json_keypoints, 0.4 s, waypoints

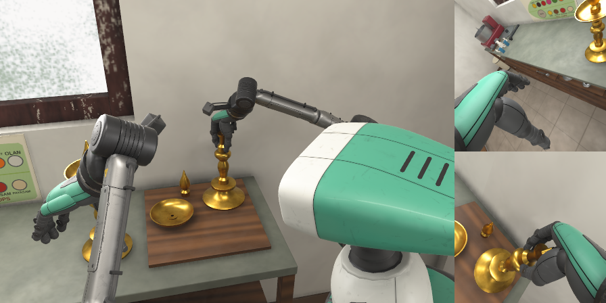R 527 -465 985, -1 0 -100, 77 -63 -1, 24, tips 15 28 124, 24 66 125, 6 67 125, -10 40 60, -21 40 54. L 520 133 1138, 0 0 -100, -100 0 0, 96, tips 15 12 123, 21 -106 124, 4 -106 125, -13 -107 122, -28 -104 102. Base. Camera 143 514 1568, 31 -81 -50, -94 -35 -1
{"right": {"points": [528.8, -464.6, 1105.0, 510.4, -450.8, 985.2, 544.0, -478.4, 984.8], "thumb": [15.1, 27.9, 124.0], "index": [23.5, 66.0, 125.2], "middle": [6.1, 67.0, 125.0], "ring": [-9.9, 40.3, 59.7], "little": [-21.4, 39.9, 54.3]}, "left": {"points": [519.8, 133.0, 1257.7, 461.8, 133.5, 1137.7, 577.8, 133.4, 1137.7], "thumb": [15.1, 12.0, 123.1], "index": [21.1, -105.7, 124.2], "middle": [4.0, -106.2, 125.3], "ring": [-12.5, -106.9, 121.5], "little": [-28.1, -104.4, 102.2]}, "base": [0.0, 0.0, 0.000]}

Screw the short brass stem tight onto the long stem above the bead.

{"right": {"points": [528.7, -465.1, 1106.5, 510.4, -447.2, 986.8, 543.5, -482.6, 986.2], "thumb": [15.3, 25.5, 124.1], "index": [23.7, 69.7, 124.9], "middle": [6.2, 69.0, 125.0], "ring": [-9.9, 40.4, 61.3], "little": [-21.2, 39.9, 55.8]}, "left": {"points": [519.9, 133.0, 1258.0, 461.8, 133.0, 1138.1, 577.8, 133.0, 1138.0]}, "base": [-0.1, 0.0, 0.000]}
